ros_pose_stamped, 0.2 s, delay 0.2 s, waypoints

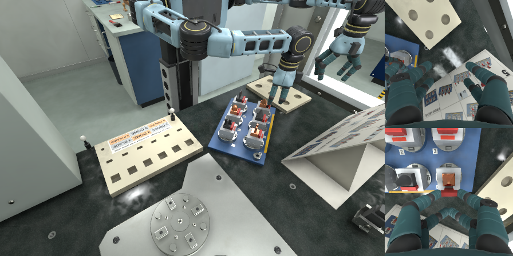R 517 52 105, 0 0 -100, -51 86 0, 25, tips 18 -20 130, 19 22 131, -19 5 126, -19 -6 126. L 600 202 200, 0 0 -100, 66 75 0, 60, tips 19 38 131, 19 -38 131, -19 -38 131, -19 38 131. Base. Camera 819 -531 548, -59 39 -71, 57 82 -2
right_pose: {position: {x: 0.5174, y: 0.0523, z: 0.1050}, orientation: {x: -0.266, y: 0.964, z: -0.002, w: 0.002}}
right_gripper: {position: 0.0253}
right_thumb: {thumb_x: 0.0185, thumb_y: -0.0199, thumb_z: 0.1304}
right_index: {index_x: 0.0186, index_y: 0.0217, index_z: 0.1311}
right_middle: {middle_x: -0.0186, middle_y: 0.0047, middle_z: 0.1258}
right_ring: {ring_x: -0.0186, ring_y: -0.0059, ring_z: 0.1259}
left_pose: {position: {x: 0.6003, y: 0.2017, z: 0.1998}, orientation: {x: 0.351, y: 0.936, z: 0.002, w: 0.000}}
left_gripper: {position: 0.0599}
left_thumb: {thumb_x: 0.0186, thumb_y: 0.0379, thumb_z: 0.1305}
left_index: {index_x: 0.0186, index_y: -0.0381, index_z: 0.1308}
left_middle: {middle_x: -0.0186, middle_y: -0.0383, middle_z: 0.1309}
left_ring: {ring_x: -0.0186, ring_y: 0.0381, ring_z: 0.1308}
base: {forward: 0.0000, left: 0.0000, turn_left: 0.000}

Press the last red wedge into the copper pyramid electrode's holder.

right_pose: {position: {x: 0.5166, y: 0.0506, z: 0.1048}, orientation: {x: -0.266, y: 0.964, z: -0.002, w: 0.002}}
right_gripper: {position: 0.0111}
right_thumb: {thumb_x: 0.0185, thumb_y: 0.0019, thumb_z: 0.1210}
right_index: {index_x: 0.0186, index_y: -0.0118, index_z: 0.1141}
right_middle: {middle_x: -0.0186, middle_y: -0.0112, middle_z: 0.1165}
right_ring: {ring_x: -0.0186, ring_y: 0.0101, ring_z: 0.1166}
left_pose: {position: {x: 0.6002, y: 0.2021, z: 0.1998}, orientation: {x: 0.347, y: 0.938, z: 0.004, w: 0.003}}
left_gripper: {position: 0.0603}
left_thumb: {thumb_x: 0.0186, thumb_y: 0.0382, thumb_z: 0.1305}
left_index: {index_x: 0.0186, index_y: -0.0383, index_z: 0.1308}
left_middle: {middle_x: -0.0186, middle_y: -0.0383, middle_z: 0.1310}
left_ring: {ring_x: -0.0186, ring_y: 0.0383, ring_z: 0.1308}
base: {forward: -0.0001, left: 0.0001, turn_left: 0.000}
